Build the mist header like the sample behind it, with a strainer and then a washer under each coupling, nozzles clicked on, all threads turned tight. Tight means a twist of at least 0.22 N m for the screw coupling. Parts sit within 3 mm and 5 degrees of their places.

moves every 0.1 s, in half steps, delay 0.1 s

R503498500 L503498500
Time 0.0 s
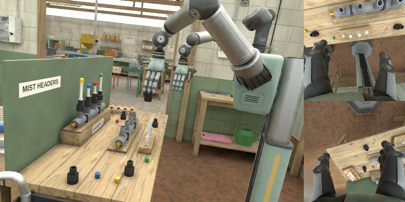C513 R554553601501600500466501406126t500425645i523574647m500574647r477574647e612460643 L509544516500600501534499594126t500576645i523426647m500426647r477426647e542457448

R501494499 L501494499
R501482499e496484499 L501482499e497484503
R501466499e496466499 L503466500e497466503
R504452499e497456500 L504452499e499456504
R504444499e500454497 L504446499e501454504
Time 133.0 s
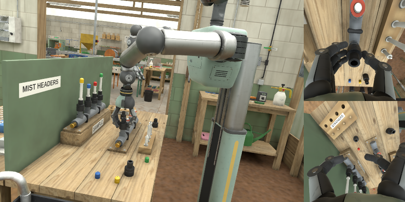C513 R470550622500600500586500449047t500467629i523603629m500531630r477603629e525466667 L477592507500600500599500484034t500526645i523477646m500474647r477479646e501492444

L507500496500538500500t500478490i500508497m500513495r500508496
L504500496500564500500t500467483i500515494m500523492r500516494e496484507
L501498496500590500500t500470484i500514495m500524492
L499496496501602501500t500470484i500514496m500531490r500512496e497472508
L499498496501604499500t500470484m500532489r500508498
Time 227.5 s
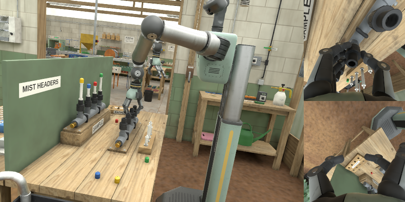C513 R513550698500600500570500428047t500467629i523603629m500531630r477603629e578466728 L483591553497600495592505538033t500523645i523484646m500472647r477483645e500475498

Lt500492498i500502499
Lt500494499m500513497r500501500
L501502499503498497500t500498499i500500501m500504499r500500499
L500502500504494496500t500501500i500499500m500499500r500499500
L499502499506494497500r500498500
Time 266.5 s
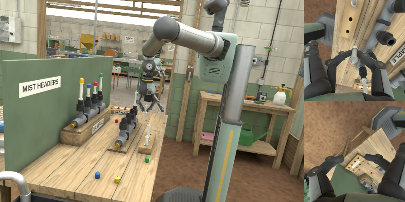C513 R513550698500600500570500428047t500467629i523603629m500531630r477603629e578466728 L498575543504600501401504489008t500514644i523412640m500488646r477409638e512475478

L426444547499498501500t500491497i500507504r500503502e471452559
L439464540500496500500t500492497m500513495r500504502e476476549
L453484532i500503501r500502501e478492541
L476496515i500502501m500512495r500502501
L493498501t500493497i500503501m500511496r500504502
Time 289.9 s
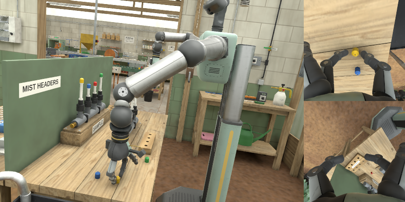C513 R512550698500600500570500428047t500467629i523603629m500531630r477603629e578466728 L484615428502600504462504408030t500525645i523397629m500477646r477398629e538498454

hold
hold
L501496501499502501500t500499500m500501500
L500496500t500495500m500505500
L501496499500502500500t500492500m500508500
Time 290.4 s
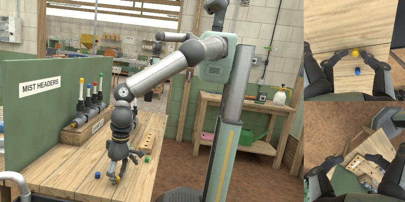C513 R513550698500600500570500428047t500467629i523603629m500531630r477603629e578466728 L484614428501600503461504408028t500524645i523397629m500478646r477398629e539498454

L503498500500504500500t500498500m500503500
L501498501500504500500t500490497i500504503m500514495r500503502
L501498501500504500500t500499500i500500501m500501500r500499500
hold
L501492501500504500500t500492497i500501501m500512495r500501501
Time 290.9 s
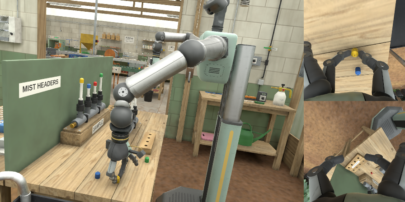C513 R513550698500600500570500428047t500467629i523603629m500531630r477603629e578466728 L484614428502600503458504409017t500519644i523398630m500484646r477398629e538498454

L501470504500506500500t500482493i500506505m500527487r500506505
L503444511500506500500t500477489m500534481
L501422527500510500500i500506505m500532482r500506505
L500410545500514500500t500477489i500506505m500532482r500506505
L497410559500514500500t500479491i500507505m500529485r500507505
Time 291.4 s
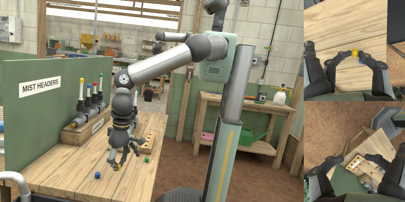C513 R513550698500600500570500428047t500467629i523603629m500531630r477603629e578466728 L484599433502600504451504413012t500517644i523405636m500487645r477405635e545491450

L495416569499512499500t500477489i500507504m500532482r500507505
L496422576499512499500i500507504r500507504
L496428579500512500500i500507504m500533481r500507504
L495430583500514500500i500507504r500506503
L496434588501514499500i500507504r500506503
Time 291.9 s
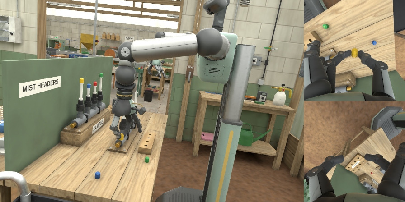C513 R513550698500600500570500428047t500467629i523603629m500531630r477603629e577466728 L482578454502600502440503420012t500516644i523416642m500487645r477415642e550487447

Re499498499 L496438588501512499500r500506503e479478510
L495440592501512499500e470466515
L494442590500512500500i500502501r500504502e467454518
L496448590500512500500t500480491m500530484r500503501e462452524
L496450593500512500500t500486494i500502501m500522490r500504501e457456528
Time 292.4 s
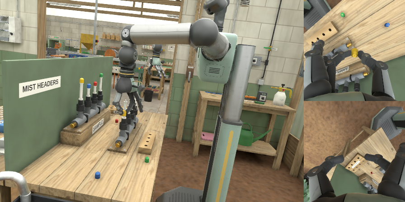C513 R513550698500600500570500428047t500467629i523603629m500531630r477603629e578466728 L479563479502600502432503427012t500516644i523421645m500486645r477422645e544477451

L496452596501514499500t500491497m500515494r500503501e453460532
L496456596501514499500t500490496i500501500m500517493r500501500e452460536
L495462595501514499500t500491497m500515494r500499500e453448543
L496474579500514500500e459456541
L499486559500512500500t500489496m500517493e469474531
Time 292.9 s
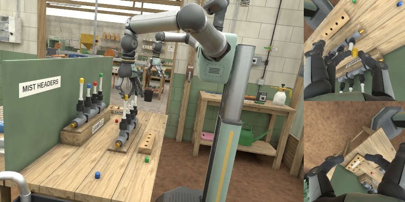C513 R513550698500600500570500428047t500467629i523603629m500531630r477603629e578466728 L477552504503600501423503437014t500517644i523422645m500486646r477423645e532465460

L501496533t500490496m500515494
L501500507503502500500
hold
hold
hold
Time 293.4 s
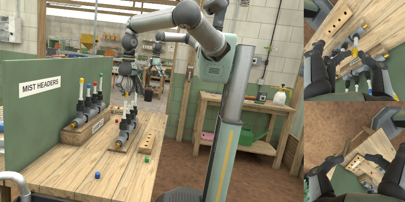C513 R513550698500600500570500428047t500467629i523603629m500531630r477603629e578466728 L477552508503600502421504439014t500517644i523422645m500486646r477423646e531464462

L501498501
L501502499
L501512496
L501516496
L503514497
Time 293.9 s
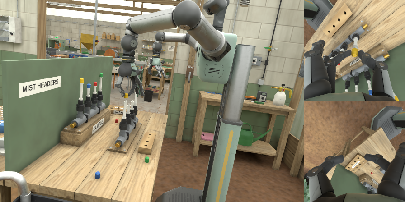C513 R513550698500600500570500428047t500467629i523603629m500531630r477603629e578466728 L477554508503600502421504439014t500517644i523422645m500486646r477423646e530465462

L501510499
L501510499
L503508500
Lt500489496m500517493r500499500
Lt500487495m500521491
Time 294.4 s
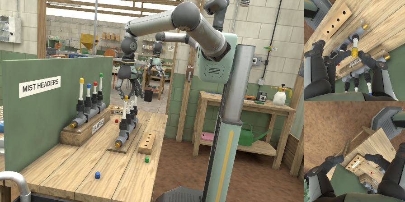C513 R513550698500600500570500428047t500467629i523603629m500531630r477603629e578466728 L477556508503600502421504439013t500517644i523422645m500486646r477423645e530466462

Lt500484493m500524488
Lt500482492m500527486
Lt500478490m500532482
L503508497t500478489m500533481
L503512497
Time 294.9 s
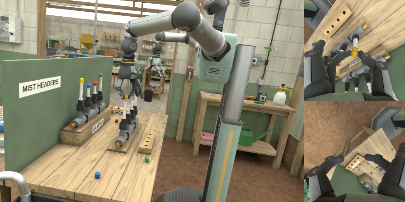C513 R513550698500600500570500428047t500467629i523603629m500531630r477603629e578466728 L477556508503600502421504439012t500516644i523422645m500486645r477422645e530466462

L504514499
L504514499t500479490
hold
hold
L504514496t500474486m500540473
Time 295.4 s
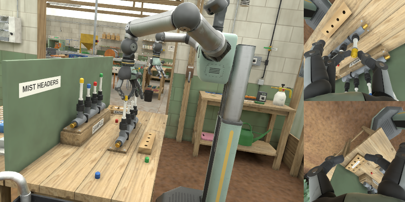C513 R513550698500600500570500428047t500467629i523603629m500531630r477603629e578466728 L477557508503600502421504439012t500516643i523422645m500486645r477422645e530467462

Lt500473485m500542471
hold
L504514496
hold
hold
L506516494t500470483m500546466
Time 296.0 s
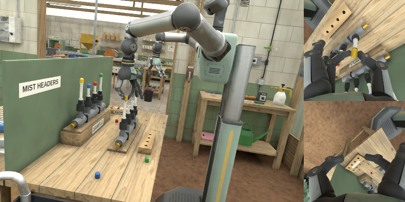C513 R513550699500600500570500428047t500467629i523603629m500531630r477603629e578466728 L477557508503600502421504439011t500515643i523422645m500486645r477422645e530467462

L506518494m500547465
Lt500469481m500546465
L506518497
hold
hold
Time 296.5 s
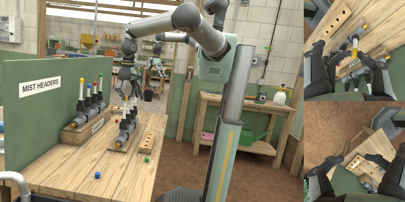C513 R513550699500600500570500428047t500467629i523603629m500531630r477603629e577466728 L477557508502600502421503439011t500514642i523422645m500486645r477422645e530467461

L506508494t500476488m500538477
L506502494501498499500t500492497m500515495
L504500496501496499500t500501500m500501500
L506500497499496499500m500501500
L504500499m500500499
